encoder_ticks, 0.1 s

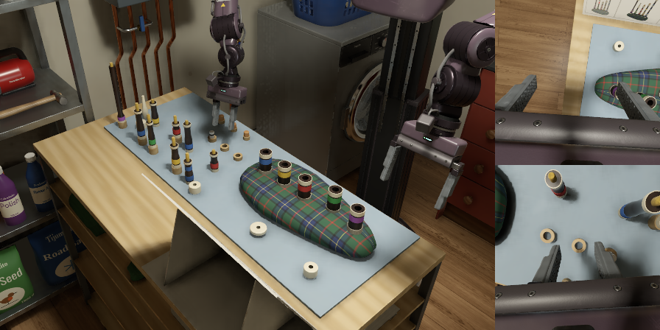R joints 77 69 -121 103 -31 -18 105, 434 -338 106, 29 5 -96, 18 -98 0, 45. L joints 107 49 -124 88 -51 1 120, 611 300 290, 34 -5 -94, -15 -99 0, 110. Torso joints 925. Base. Camera 1389 499 903, -63 -49 -60, -61 79 0
2923,2836,667,3216,1700,1839,3240,45,3263,2610,632,3046,1465,2064,3417,110,925,0,0,2048

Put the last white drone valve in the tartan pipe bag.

2885,2876,661,3182,1750,1865,3212,45,3263,2609,632,3046,1465,2064,3417,110,925,0,0,2048
